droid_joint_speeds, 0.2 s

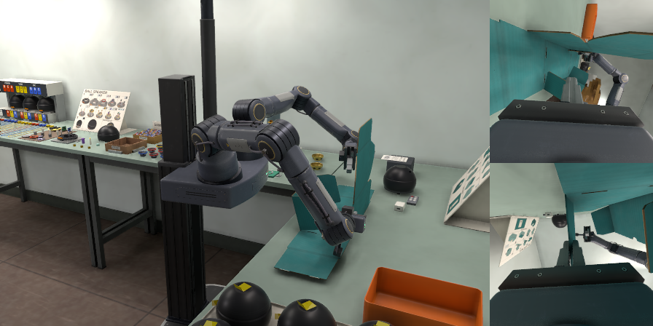R joints 32 70 8 77 51 71 34, 524 -143 876, 11 98 -18, -99 11 1, 6. L joints 62 69 49 85 2 62 -27, 479 212 913, 7 -95 -31, 2 -31 95, 0. Torso joints 575. Base. Camera 600 -1501 1475, -30 91 -30, 95 31 -1

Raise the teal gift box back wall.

[0.00, 0.00, 0.00, 0.00, 0.00, 0.00, 0.00, 1.00, -0.01, 0.01, 0.00, -0.02, 0.00, 0.03, 0.00, 1.00, 0.000, 0.000, 0.000, 0.00]
